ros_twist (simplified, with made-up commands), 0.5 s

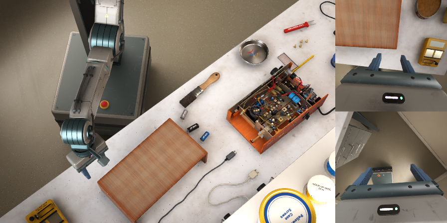R 724 -241 174, 0 0 -100, 0 -100 0, 110. L 772 225 138, 13 10 -99, 75 -66 3, 55. Camera 1223 530 1474, -44 -7 -89, -10 99 -3

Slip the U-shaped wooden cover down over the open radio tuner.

right_twist: {linear: {x: 0.000, y: -0.001, z: 0.000}, angular: {x: 0.00, y: 0.00, z: 0.00}}
right_gripper: {position: 0.110}
left_twist: {linear: {x: 0.005, y: -0.020, z: -0.005}, angular: {x: 0.04, y: 0.02, z: 0.03}}
left_gripper: {position: 0.055}
